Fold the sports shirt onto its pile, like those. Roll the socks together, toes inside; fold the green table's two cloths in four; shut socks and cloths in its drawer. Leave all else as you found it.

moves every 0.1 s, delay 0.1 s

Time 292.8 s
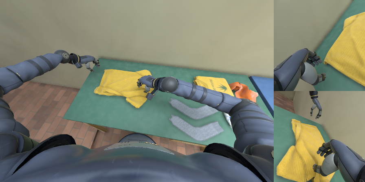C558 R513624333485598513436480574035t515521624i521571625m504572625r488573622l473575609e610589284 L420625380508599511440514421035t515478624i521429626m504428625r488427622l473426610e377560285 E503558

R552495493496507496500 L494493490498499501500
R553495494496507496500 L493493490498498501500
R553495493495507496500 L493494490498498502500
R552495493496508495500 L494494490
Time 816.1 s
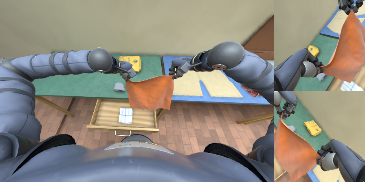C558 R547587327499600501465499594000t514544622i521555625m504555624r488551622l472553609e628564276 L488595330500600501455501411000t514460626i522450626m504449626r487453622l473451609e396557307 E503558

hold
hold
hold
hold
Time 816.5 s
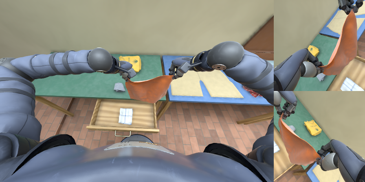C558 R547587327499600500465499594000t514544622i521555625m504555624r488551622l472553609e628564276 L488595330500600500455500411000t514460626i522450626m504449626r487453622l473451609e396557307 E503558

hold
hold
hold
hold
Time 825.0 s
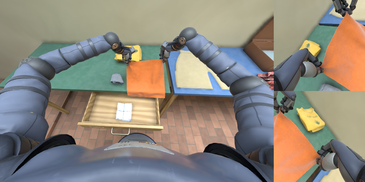C558 R546605378502600494462506592000t514544622i521555625m504555624r488551622l472553609e606571298 L485609377497600495453494412000t514460626i522450626m504449626r487453622l473451609e408562313 E503558

R501509514499500499500 L501508512499500500500
R501509515 L501507513
R501509515 L501507513500500501500
R501509514 L501507513
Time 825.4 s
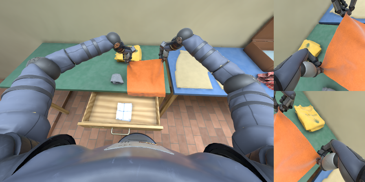C558 R546609385503600493462507592000t514544622i521555625m504555624r488551622l472553609e601571301 L486612382497600494453493412000t514460626i522450626m504449626r487453622l473451609e411563314 E503558

R502509514499501500500 L501508512499500500500
R501509514 L502507512499500500500
R501509515500500499500 L501507513
R501509515500500499500 L501507513
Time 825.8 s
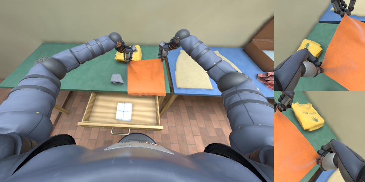C558 R547613391503600492463509592000t514544622i521555625m504555624r488551622l472553609e596572304 L486616388496600492453492412000t514460626i522450626m504449626r487453622l473451609e416564316 E503558

R501509514 L501508512499499501500
R500509514499500500500 L502507512
R501509514 L501507513
R501509515 L501507513500500500500
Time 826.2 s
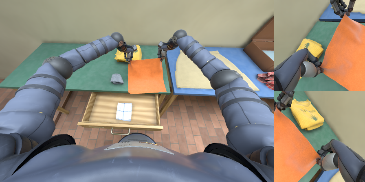C558 R547617397503599491463510592000t514544622i521555625m504555624r488551622l472553609e590572307 L487619393495600491454490412000t514460626i522450626m504449626r487453622l473451609e421565318 E503558

R501509513500500499500 L501507511e513498505
R500505508 L500505507
hold
hold
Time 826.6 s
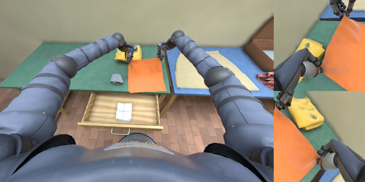C558 R547620401504599490463511592000t514544622i521555625m504555624r488551622l472553609e584571310 L487622397495599491454490412000t514460626i522450626m504449626r487453622l473451609e426565319 E503558

L500499499
hold
hold
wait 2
R500499501 L500498502499500500500
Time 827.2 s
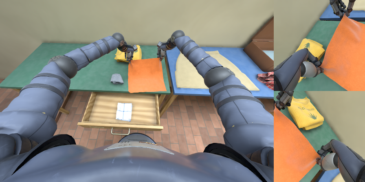C558 R547620401504599490463510592000t514544622i521555625m504555624r488551622l472553609e584571310 L487621397495599491454490412000t514460626i522450626m504449626r487453622l473451609e426565319 E503558

R500499502 L500498505
R499499503 L500497507
R499499503 L499497507
R499499502 L500497507
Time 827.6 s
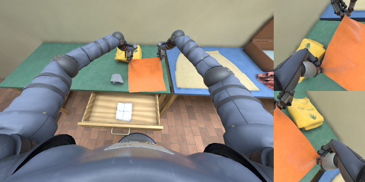C558 R547620402504599490463510592000t514544622i521555625m504555624r488551622l472553609e583571310 L487621399495599490454489412000t514460626i522450626m504449626r487453622l473451609e428565320 E503558

R499499502 L499497506
R499499502 L499497506
R499499502 L500498506
R500499502 L500498507
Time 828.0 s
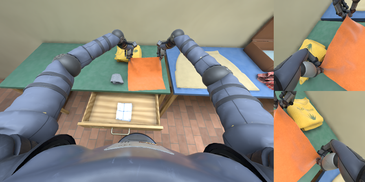C558 R547619403504599490463510592000t514544622i521555625m504555624r488551622l472553609e581570311 L487620402495599490454489412000t514460626i522450626m504449626r487453622l473451609e431564320 E503558

R500499502 L499498506
L499498503
L500499501
hold
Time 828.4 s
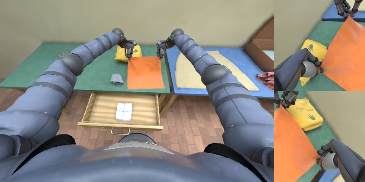C558 R547619404504599490463510592000t514544622i521555625m504555624r488551622l472553609e580569312 L486619404495599490454489412000t514460626i522450626m504449626r487453622l473451609e433563321 E503558

hold
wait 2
R500500499 L500500499501500500500
R501501494502499501500 L500501493502501499500
R502503487504498502500 L500503485503502498500
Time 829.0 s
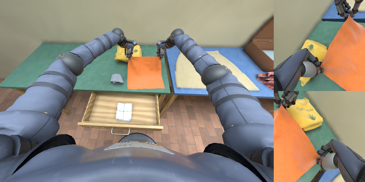C558 R547619404504599491463510592000t514544622i521555625m504555624r488551622l472553609e580569311 L487619404495599491454490412000t514460626i522450626m504449626r487453622l473451609e433563321 E503558

R502504483505498502500 L500504481504502498500
R502503483505498502500i499493498 L501503481505502497500
R502503484504498503500e524508485 L500504482505502497500
R502504484504499503500 L500504482504502497500
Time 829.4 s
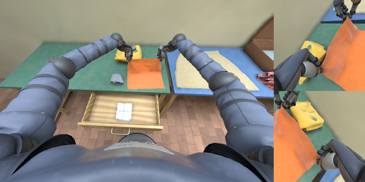C558 R547620398502600497460503592000t514544622i521555625m504555624r488551622l472553609e591575306 L487620398498600497451496413000t514460626i522450626m504449626r487453622l473451609e423566318 E503558

R501505484504499502500l500499500 L501504482504502497500
R502504484505498502500t503508497 L501504482504502497500
R502503485504498502500 L500503484504501498500
R501502485504498502500 L500502485504501498500e485501493
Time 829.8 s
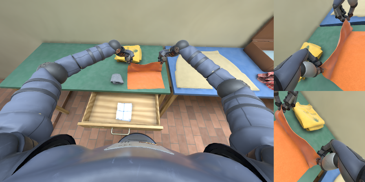C558 R548622392499600504458496591000t513544622i521555625m504555624r488551622l472553609e600578299 L487622390502600504449504414000t514460626i522450626m504449626r487453622l473451609e414570314 E503558

R501502486504498502500 L500503485503502498500
R502503485503499502500 L500502486503502498500
R501503485503499502500 L500502485503501497500
R501503485504498502500 L500502485503501497500
